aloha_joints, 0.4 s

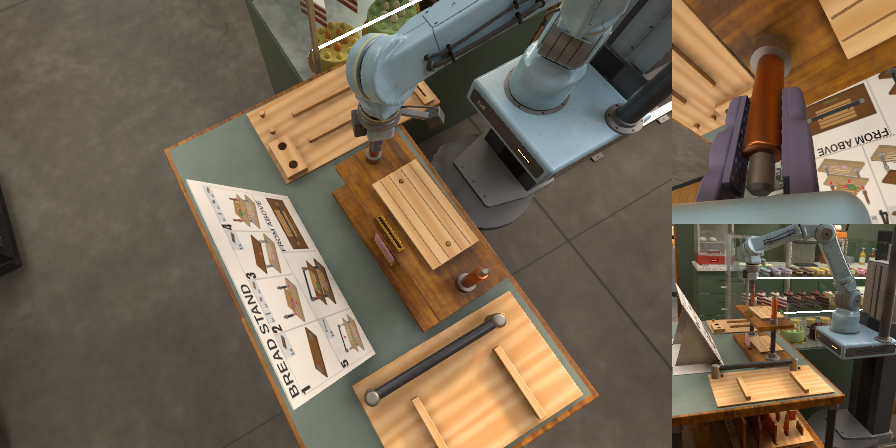R joints -26 29 -32 87 -140 -81 -147, 587 40 244, 0 0 -100, 33 95 0, 20. Torso joints 523. Base. Camera 798 332 853, -11 -30 -95, -87 48 -5
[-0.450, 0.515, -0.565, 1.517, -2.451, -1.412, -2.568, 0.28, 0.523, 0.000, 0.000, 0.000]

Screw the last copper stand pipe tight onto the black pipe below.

[-0.488, 0.536, -0.638, 1.507, -2.401, -1.430, -2.218, 0.00, 0.523, 0.000, 0.000, 0.000]
